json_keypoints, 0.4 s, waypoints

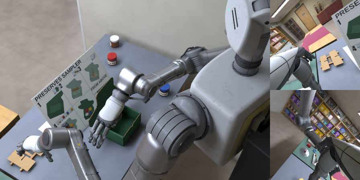R 361 265 322, 4 29 -96, -33 91 26, 104, tips 9 -10 133, 25 112 135, 7 113 135, -11 113 131. L 550 486 174, 6 5 -100, -84 -54 -8, 104, tips 9 10 133, 25 -112 135, 7 -113 135, -11 -113 131. Base. Camera -226 613 1354, 50 -42 -76, -64 -77 0
{"right": {"points": [355.3, 229.9, 436.8, 381.0, 208.7, 306.0, 340.3, 320.9, 338.2], "thumb": [8.8, -10.0, 133.1], "index": [24.9, 112.3, 134.9], "middle": [6.5, 112.7, 135.3], "ring": [-11.4, 113.2, 131.3]}, "left": {"points": [542.5, 479.7, 293.6, 498.5, 452.4, 168.9, 601.9, 519.5, 179.1], "thumb": [8.8, 9.9, 133.1], "index": [24.9, -112.4, 134.9], "middle": [6.5, -112.6, 135.3], "ring": [-11.4, -113.3, 131.3]}, "base": [0.0, 0.0, 0.000]}

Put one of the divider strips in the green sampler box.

{"right": {"points": [354.7, 230.0, 437.0, 380.3, 208.8, 306.1, 339.6, 321.1, 338.4], "thumb": [8.8, -9.9, 133.1], "index": [24.9, 112.2, 134.9], "middle": [6.5, 112.7, 135.4], "ring": [-11.4, 113.0, 131.4]}, "left": {"points": [577.0, 458.4, 304.4, 520.6, 432.4, 184.5, 636.3, 476.3, 184.5], "index": [24.9, -112.5, 134.8], "middle": [6.5, -112.5, 135.3]}}
